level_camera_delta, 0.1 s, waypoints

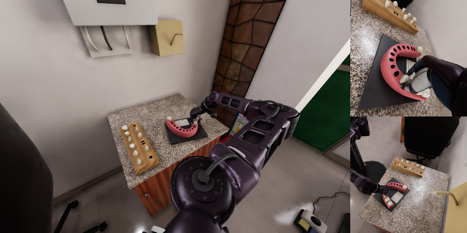R 120 468 525, 8 99 9, -97 6 25, 9, tips 13 24 105, 13 53 105, 6 38 52, -8 35 47, -18 35 43. Base. Head -69 39. Camera 541, 0 63 78, 100 0 0

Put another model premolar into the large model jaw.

R500501500500500500505t500496500i500504500m500500500r500499500l500500501 B500501501 E501500
